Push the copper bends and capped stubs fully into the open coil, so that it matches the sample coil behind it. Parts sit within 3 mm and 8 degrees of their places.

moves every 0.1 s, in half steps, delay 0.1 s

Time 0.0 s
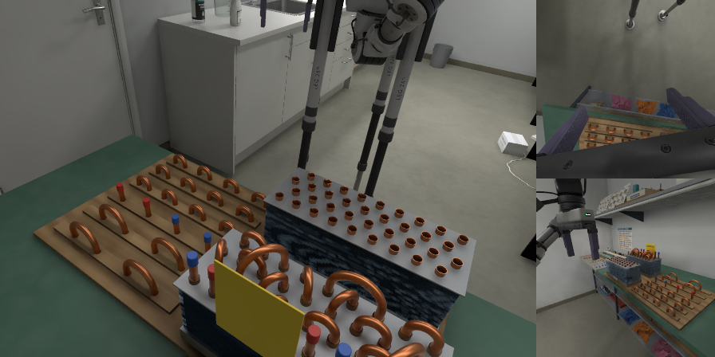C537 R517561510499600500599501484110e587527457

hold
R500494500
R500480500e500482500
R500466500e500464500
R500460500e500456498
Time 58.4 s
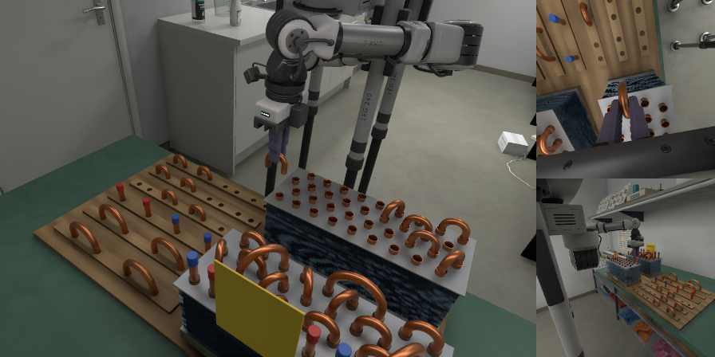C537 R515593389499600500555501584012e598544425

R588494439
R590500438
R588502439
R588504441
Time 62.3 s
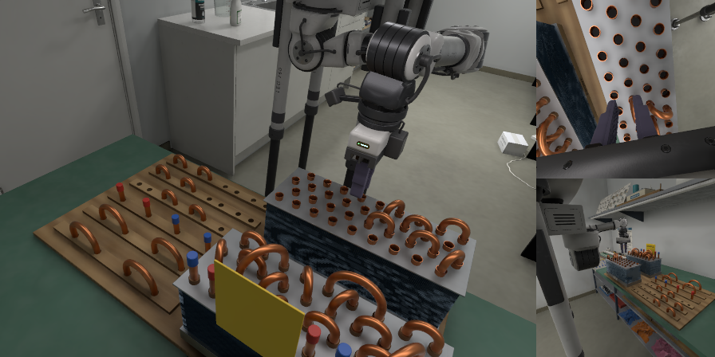C537 R546591365501600499554500584022e606547432

R398526547
R398528547
R398530547
R400532547
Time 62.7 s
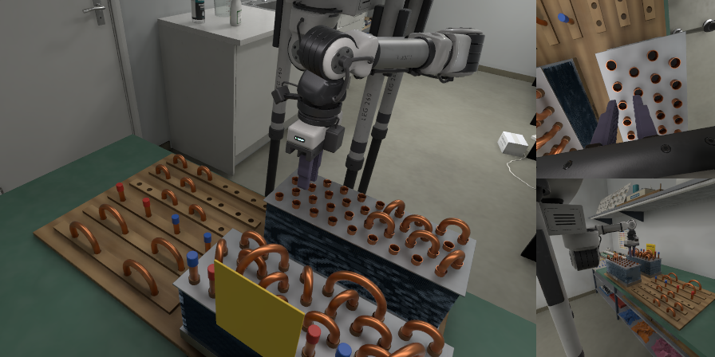C537 R524596375501600499554500584022e600547426

R399536545
R401542545
R403546544
R407550544500500502500
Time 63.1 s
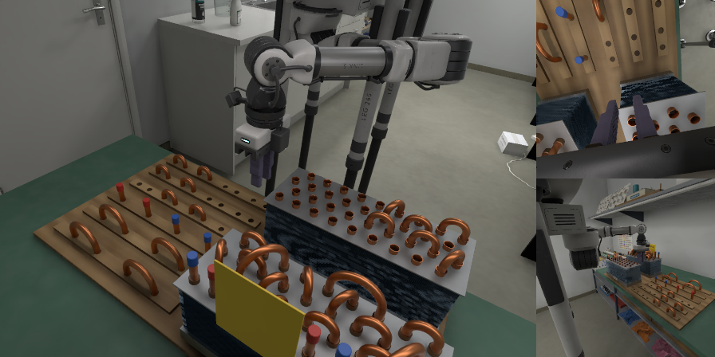C537 R503604385501600499554500584022e589548416

R409554542
R411560541
R411562541
R415562539
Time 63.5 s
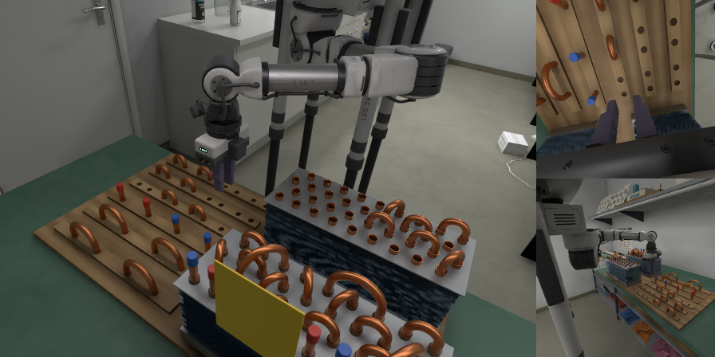C537 R484616393500600499554500584022e575552407

R428560533
R445556526
R468546515
R488534504e491526495
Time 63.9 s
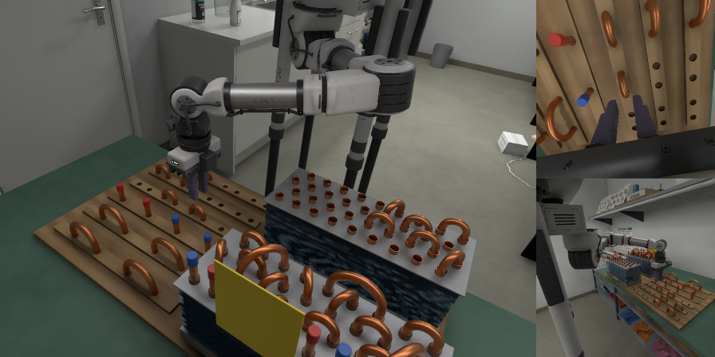C537 R470630400500600499555500584022e559558400

R500520500
hold
hold
hold
R500512498
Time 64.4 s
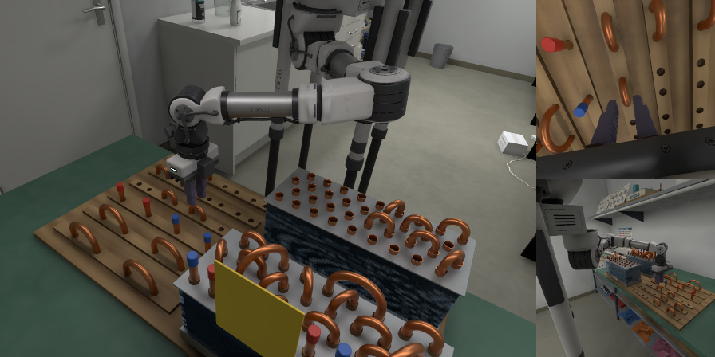C537 R470632400500600499555501584022e559561400

R498526498
R498534500
R500532500
R500524500
